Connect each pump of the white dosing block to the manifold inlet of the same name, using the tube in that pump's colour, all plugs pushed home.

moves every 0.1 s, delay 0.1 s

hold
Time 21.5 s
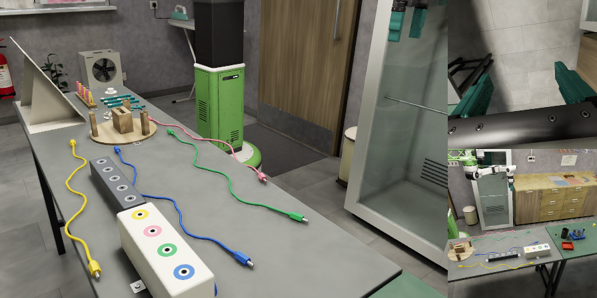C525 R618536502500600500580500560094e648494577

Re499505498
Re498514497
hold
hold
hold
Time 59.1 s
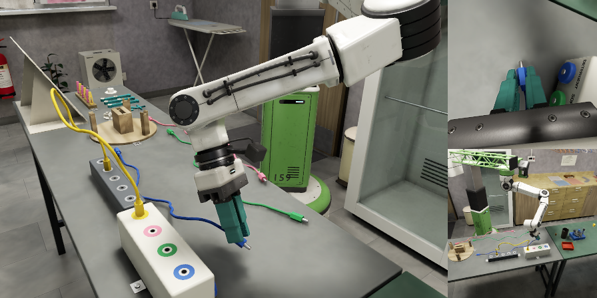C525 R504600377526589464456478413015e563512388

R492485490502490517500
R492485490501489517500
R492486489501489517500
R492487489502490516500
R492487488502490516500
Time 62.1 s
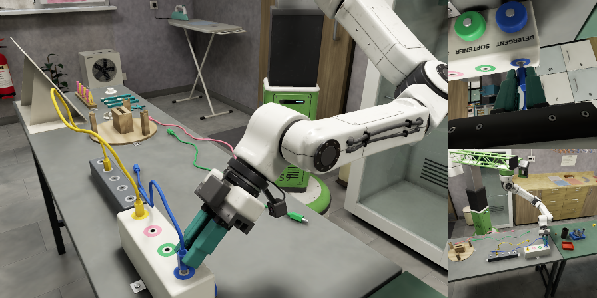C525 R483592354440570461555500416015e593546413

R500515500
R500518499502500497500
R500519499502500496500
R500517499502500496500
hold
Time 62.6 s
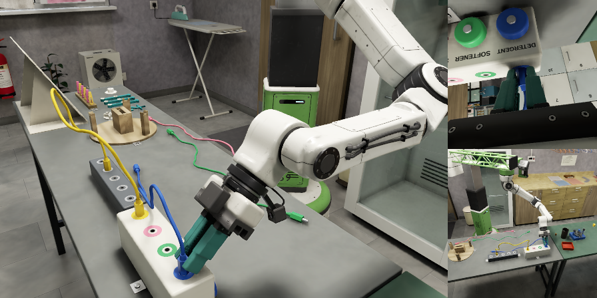C525 R483594354440570461555501417015e592548414

R500511500501500498500
R501506500500500499500
R501502500500500500500
R501499500499500500500
R500498500
hold
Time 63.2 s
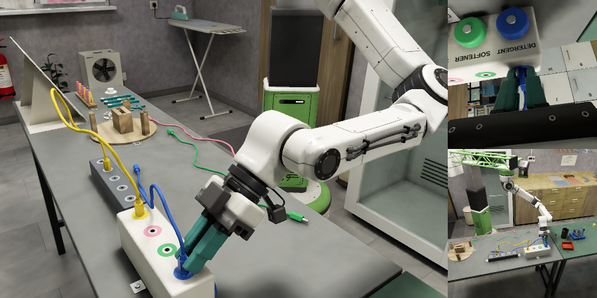C525 R483594354440569460555500417015e593549414

hold
R500499500500500500519
hold
hold
hold
hold
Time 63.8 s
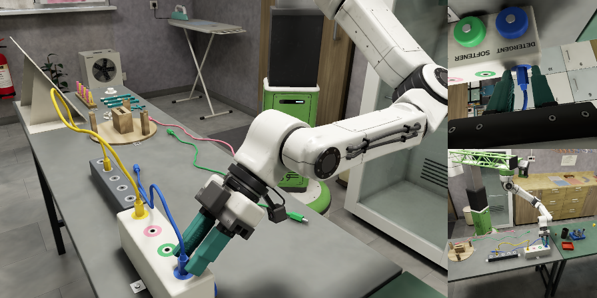C525 R483594354440569460555500417033e592548414

hold
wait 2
R504496503502498500500
R509489508504497499500
R515478516509494497500e513488498
R517472525513492496504e513483495
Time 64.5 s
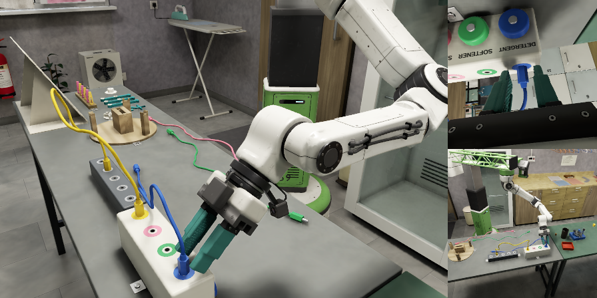C525 R485592355441571461557502418034e594548415

R508475535515490495500
R495482543516490495500
R485488548517490495500
R481492548517490495500e475497483
R479495548516490494500
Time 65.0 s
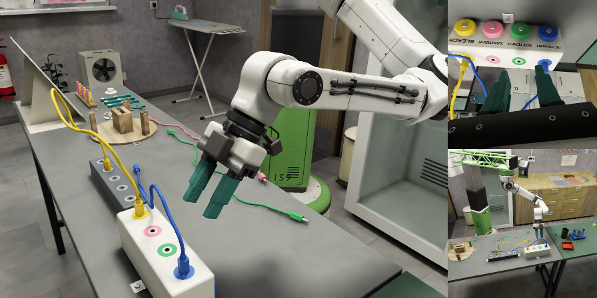C525 R487581374453584473571517432038e593543411

R479497548516490494500
R479499548517490495500
R479500547517490495500
R478501546516490495500e464507494
R478502546516490495500e464507496
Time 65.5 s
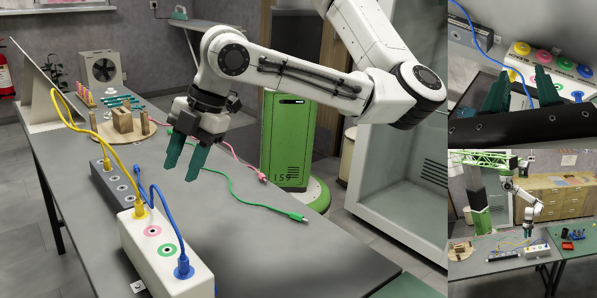C525 R476579400466594492584527453038e576546405

R478503546516490495500
R478504546516490495500
R477506546516490495500
R477507545516490495500
R477508545516490495500e470515512
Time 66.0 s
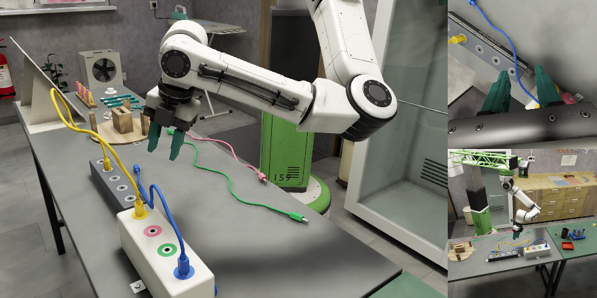C525 R464581424475596515594528478038e557552406

R477509545516490496500e473515514
R477511544516490496500
R477513543516490495500
R476515542516490495500
R476518541516490496500
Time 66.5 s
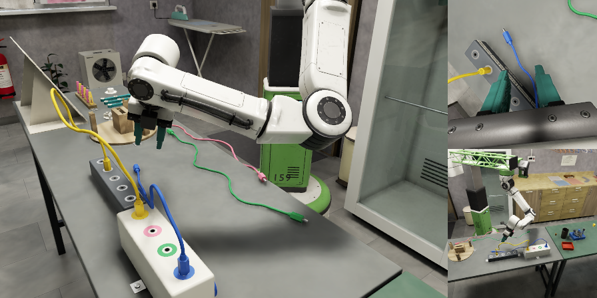C525 R452587448479590538598521504038e542561415

R477521539516490496500
R479524534516490495500e489516524
R483525526516490495500e495514522
R488523516515490496500
R493518508511492497500
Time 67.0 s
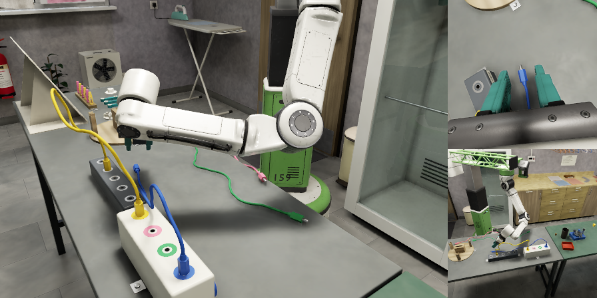C525 R441599467478578559596507526038e534570428

R497512503507495498500
R499506501
R500501500501499500500
hold
hold
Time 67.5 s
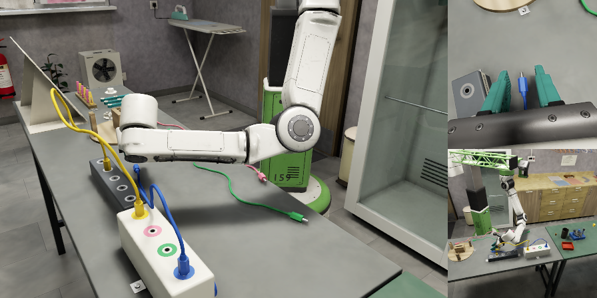C525 R439604469475571566594500535038e535573433

hold
R502506498500502500500
R502513497500503500500
R502517498
R501517500
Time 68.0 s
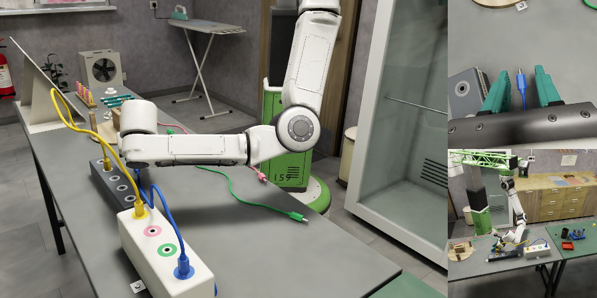C525 R439608468477571567595500532038e535573433

R500515500
R500512500500500500462
R500508500
R500505500
hold
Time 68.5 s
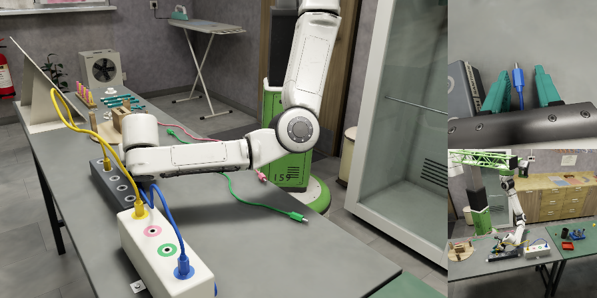C525 R440614468477570567595500532037e535574435

hold
hold
hold
hold
hold
R500499501497501500500
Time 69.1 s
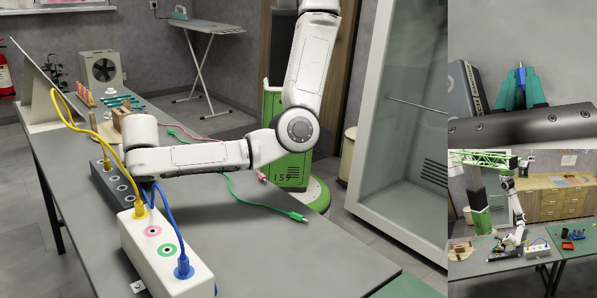C525 R440614468477570567595500532015e535574435

R500495500495503501500
R500488499491506503500
R501482498488509504500e496489483
R502480496486510505500e495486480
R502481493485510505500
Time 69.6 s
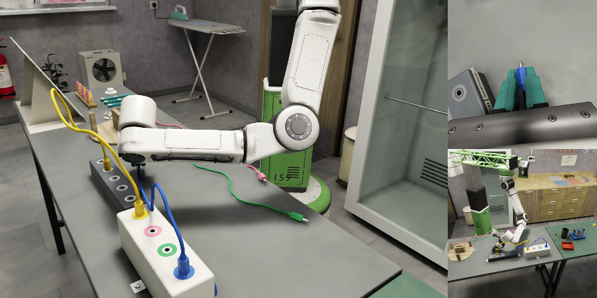C525 R440609468480579558597509522015e534572431

R503482489485510505500
R503484487485510505500
R504486485485510505500
R504487485485511505500
R504489484485511504500
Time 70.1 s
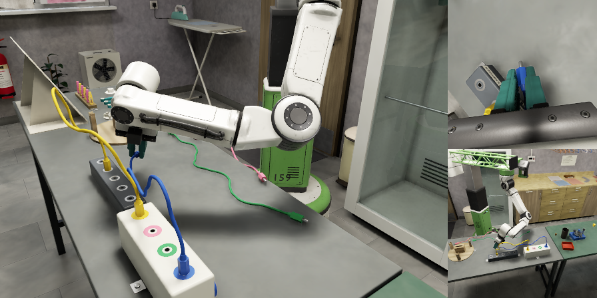C525 R441601461480590538598522499015e532564422

R504490483485510504500
R504490482485510505500
R504491482485510505500e503484483
R504492482485510505500
R504492482485510505500
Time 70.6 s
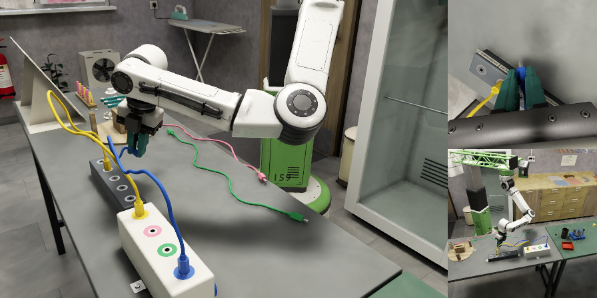C525 R443595452477596515593527474015e532557413

R503492481485510505500
R503493480484510505500
R503494481484510505500
R502495481485510505500
R501497480485510505500e507485488
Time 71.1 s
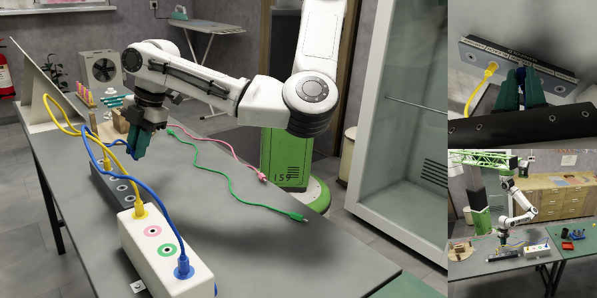C525 R445592442468595493583524450015e535549407

R500498480485510505500e507485488
R498500480485510505500e507487490
R495503482485510505500
R493507485485510505500
R492510487485510505500
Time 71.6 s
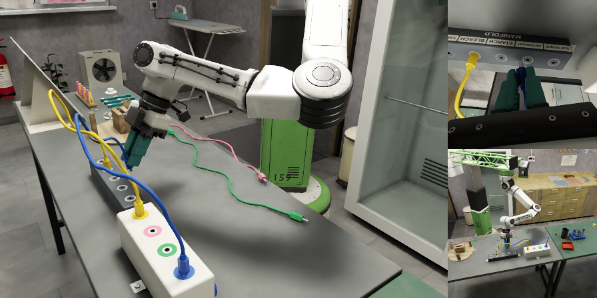C525 R444593432457587475570515430015e539543401

R492510490485510505500
R493508493485510505500
R495505496488508504500
R497502498493505502500e498496498
R499501500497502501500
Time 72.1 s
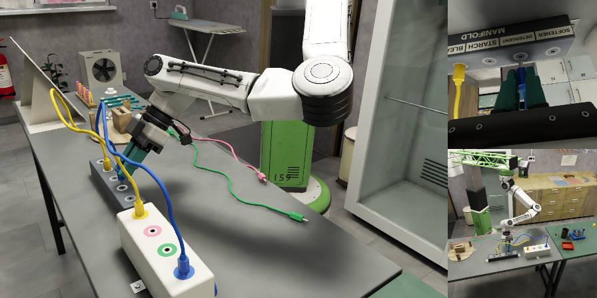C525 R440597427445575463556501417015e540541400

hold
hold
R500499500
hold
hold
R500502500
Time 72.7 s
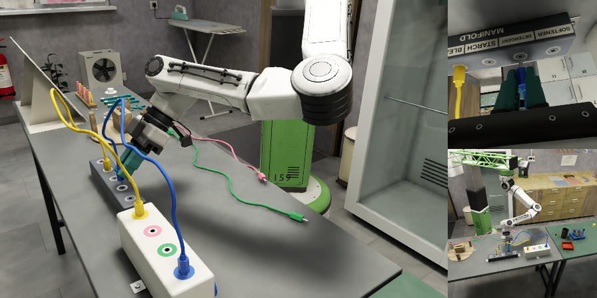C525 R440597427444574463555500417015e539541400

R500505499
R500507499
R500508500
R501509500
R501510500
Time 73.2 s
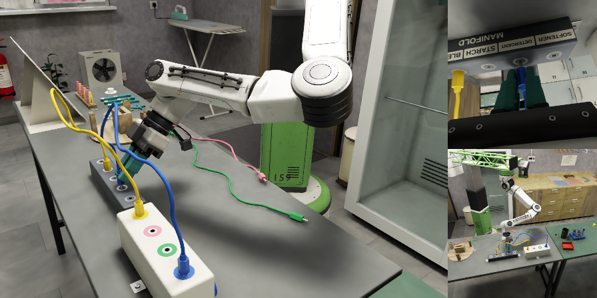C525 R440600427444574463555500417015e540542400

R500513500501500498500
R500514500e496501501
R500516499502500497500
R500518499502500496500
hold
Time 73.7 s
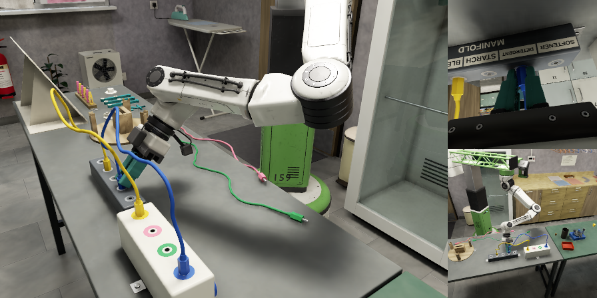C525 R440602427443574463555501417015e540543401

hold
R500510500501500498500
R501505500500500500500
R501501500499500501500
R501498500
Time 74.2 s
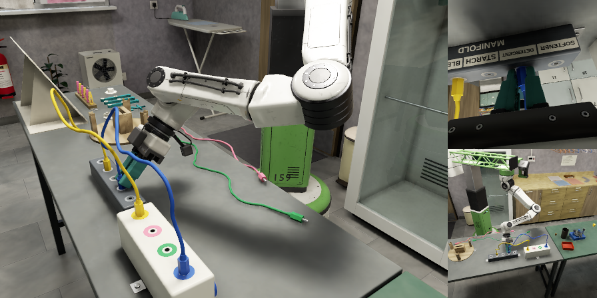C525 R440603427443573462556500417015e540544401

R500497500
hold
hold
R500498500499500501519
R500499500
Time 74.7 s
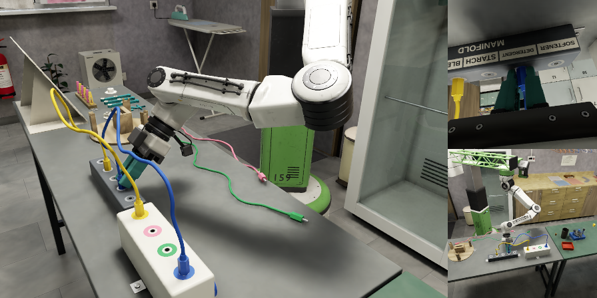C525 R440603427443573462556500417015e540544401

hold
R500499500500500500500
hold
hold
R500501500
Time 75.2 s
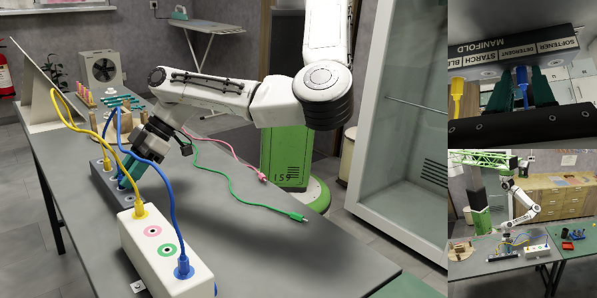C525 R440602427443573462556500417033e540544401

hold
hold
hold
R504496503500502498500
R508490506500503495500
R516480510500506490500e493477489
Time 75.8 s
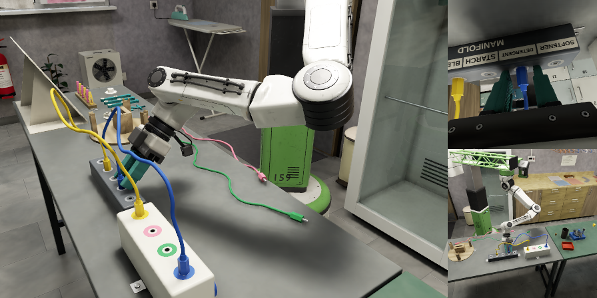C525 R440602428443573463555500416034e540543401

R523474512500508485503e492469485
R531475507499509483500e498467484
R537481500500510483500e507468485
R541486495500510482500e513468485
R542490492500510482500e515469487
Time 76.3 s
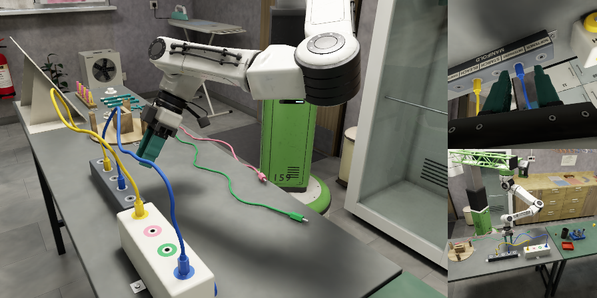C525 R454591431458585469540487409037e540529394

R542494491500510482500e515471490
R543496490500510482500e517473491
R543497490500510482500e516475493
R543498490500510482500e515476494
R543499490500510482500e513478496
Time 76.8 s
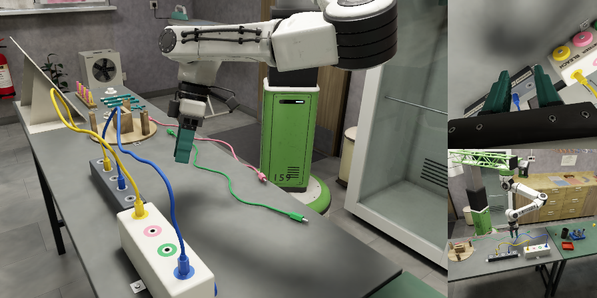C525 R476587426482595474517477404037e548514389

R543500491500510482500e511480497
R542501491500510482500e510481497
R542502490500510482500e508482498
R543503490500510482500
R542504490500510482500
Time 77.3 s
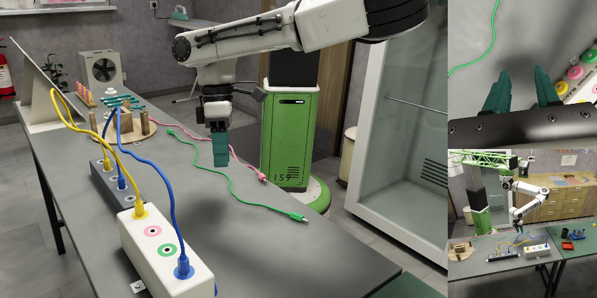C525 R499588421508596475490476403037e554503387

R541505491499510483500
R542507491499509482500
R541510491500510482500e497495500
R540513491500510482500e496498499
R537516491500510483500e492503500
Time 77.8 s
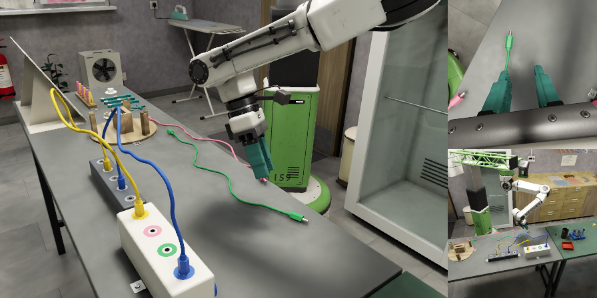C525 R521591416534589470466482408037e557499386

R534519492500510483500
R525521494499510483500
R515520497499509483500
R506515499500507487500
R502510500500505492500
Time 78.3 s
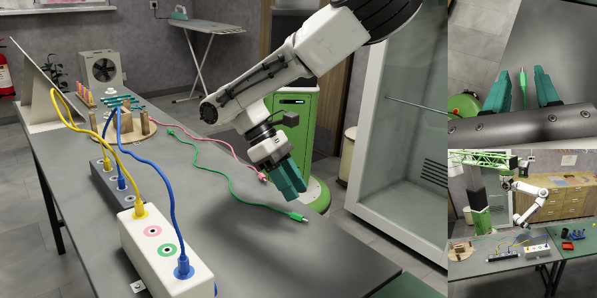C525 R537601412554575461446495416037e548505387

R501505501500502496500
hold
R500499500500500500500
hold
hold
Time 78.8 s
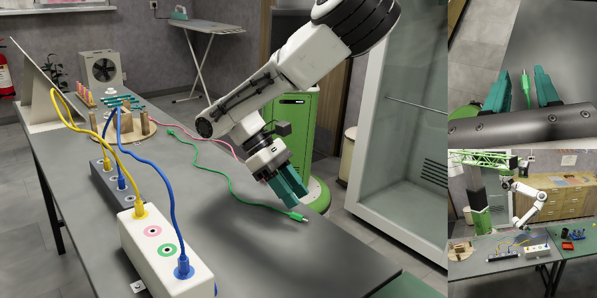C525 R537604412558571459442500419037e544509388

R500500500
R500503500500501500500
R500509500
R500515500500501500500
R500518501500501500500
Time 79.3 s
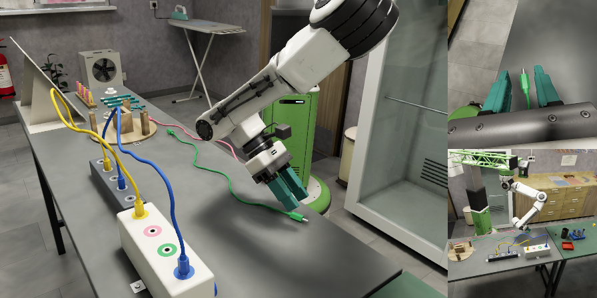C525 R537608412557571458441500419037e543512388

R500517501
R499513500
R499509500500500500463
R500506500
R500504500
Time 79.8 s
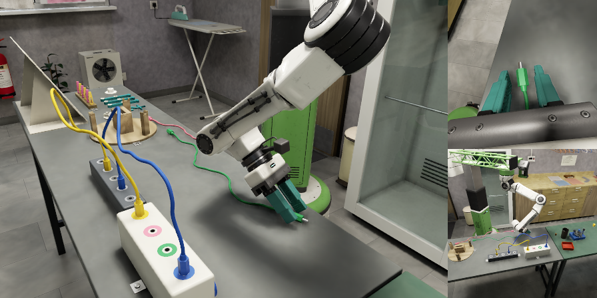C525 R537614412557570458441500420037e542516390

hold
hold
R501502501
hold
hold
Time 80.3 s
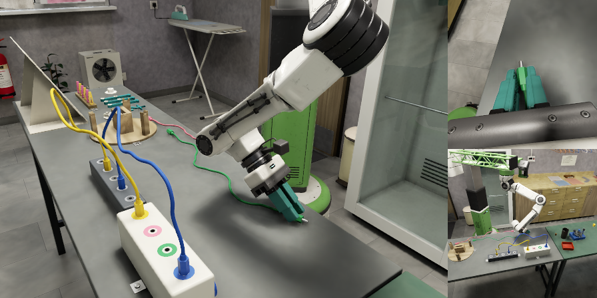C525 R537614412557570458441500420016e542517390

hold
R501497500500499503500
R500491499500497505500e509487496
R496482496500494509500
R491475494501492513500
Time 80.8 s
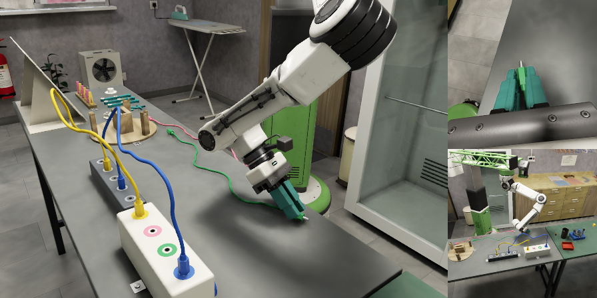C525 R537612411555573459443497418015e544515389

R487474490501491516500
R482477487500491516500
R480481484500491516500
R478483483500491516500
R478485482500490516500e526484502
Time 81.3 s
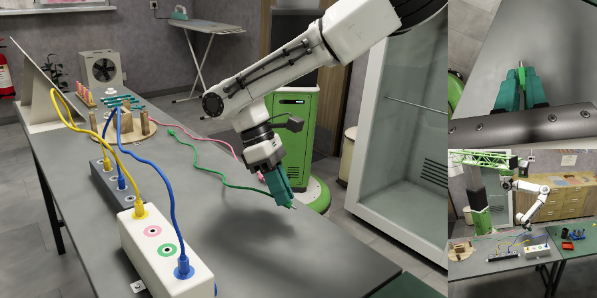C525 R528600405538587468460484410015e559500387

R477486483500490516500e523486502
R477487482500491517500
R476488482500491517500
R476489482501491516500
R476489482501491516500
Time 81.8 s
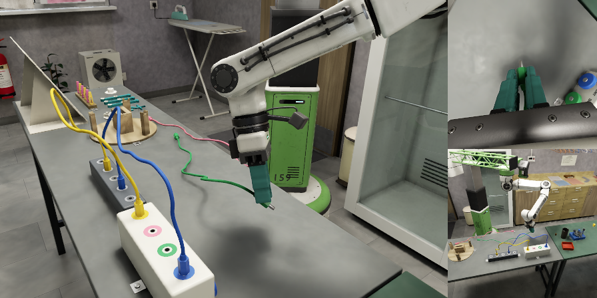C525 R515593396515595473483476404015e573494388

R476489482500491516500
R476490482500490516500e516504504
R476491482500490517500e515506505
R476491481500491517500
R475491482500491516500
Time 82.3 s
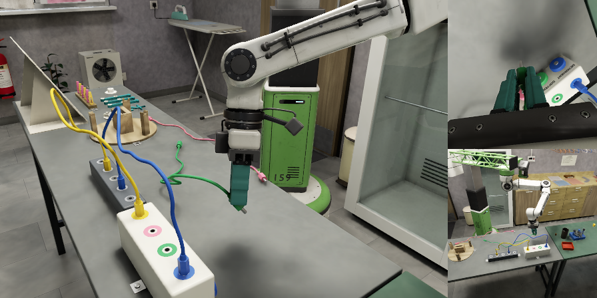C525 R502588386491596475508476403015e582496391

R475492481500490516500
R475493482500491517500
R476494481500491517500
R475496481500491516500e504519504
R475498481500490516500e501521504
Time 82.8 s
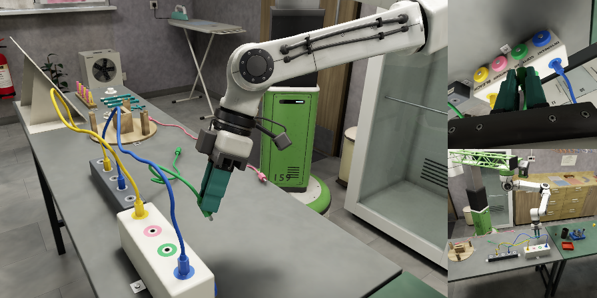C525 R489584376467590472531482406015e587505393

R475502482500490516500e500526505
R476506484500490517500e501531507
R480508487500491517500e503534510
R486509490500491516500
R491507494500493512500
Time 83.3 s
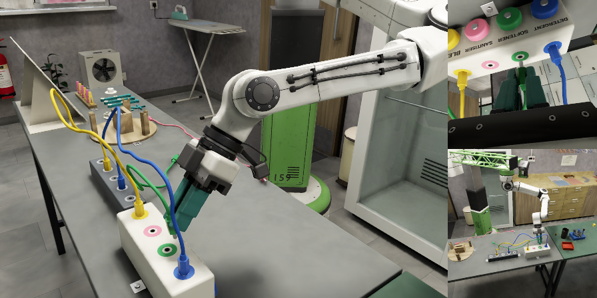C525 R477587367448578465550495414015e587519396

R495505497500496508500
R498502499500498504500
hold
hold
hold
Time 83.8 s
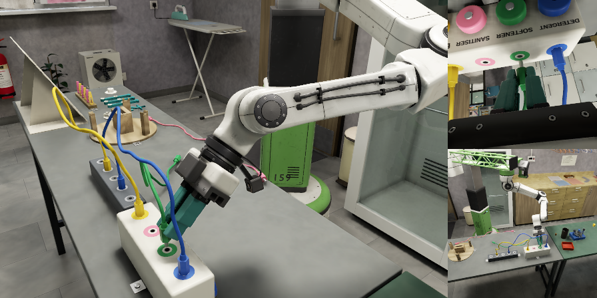C525 R475588366442572462555501417015e589528400

R500502501
R500505501
R500507500
R500508500
R500509500
